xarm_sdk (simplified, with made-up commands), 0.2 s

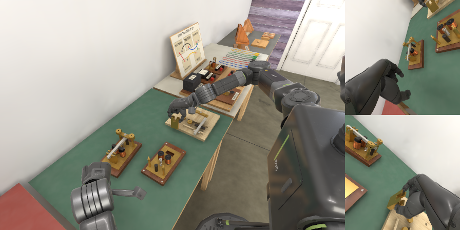R 463 -310 101, 14 -2 -99, 98 -12 14, 22, tips 15 21 124, 16 70 125, 7 44 63, -10 42 56, -22 41 51. L 571 129 162, 33 2 -94, -45 88 -14, 25, tips 15 -19 124, 15 -74 125, 6 -44 75, -10 -40 66, -21 -39 60. Base. Camera 268 327 713, 23 -71 -66, -95 -32 0
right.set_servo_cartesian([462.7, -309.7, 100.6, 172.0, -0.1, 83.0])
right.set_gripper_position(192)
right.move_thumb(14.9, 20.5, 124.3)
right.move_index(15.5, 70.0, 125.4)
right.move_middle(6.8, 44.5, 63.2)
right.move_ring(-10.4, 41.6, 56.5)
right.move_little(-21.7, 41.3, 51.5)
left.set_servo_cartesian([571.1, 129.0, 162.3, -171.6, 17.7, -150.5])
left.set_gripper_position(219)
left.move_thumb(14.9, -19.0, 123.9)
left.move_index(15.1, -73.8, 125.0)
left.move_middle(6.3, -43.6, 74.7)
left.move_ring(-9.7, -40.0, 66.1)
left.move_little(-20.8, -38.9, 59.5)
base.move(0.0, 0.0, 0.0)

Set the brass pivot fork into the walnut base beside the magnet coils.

right.set_servo_cartesian([454.5, -255.0, 104.7, 171.8, -0.1, 80.4])
right.set_gripper_position(62)
right.move_thumb(17.1, 40.0, 120.2)
right.move_index(17.9, 50.8, 120.2)
right.move_middle(6.8, 44.4, 63.1)
right.move_ring(-10.4, 42.6, 55.9)
right.move_little(-21.6, 42.1, 50.7)
left.set_servo_cartesian([571.4, 129.1, 162.0, -171.5, 17.7, -150.5])
left.set_gripper_position(220)
left.move_thumb(14.8, -18.8, 123.9)
left.move_index(15.0, -73.9, 125.0)
left.move_middle(6.5, -43.2, 73.9)
left.move_ring(-9.8, -40.1, 65.9)
left.move_little(-20.6, -38.8, 59.6)
base.move(0.0, 0.1, 0.0)
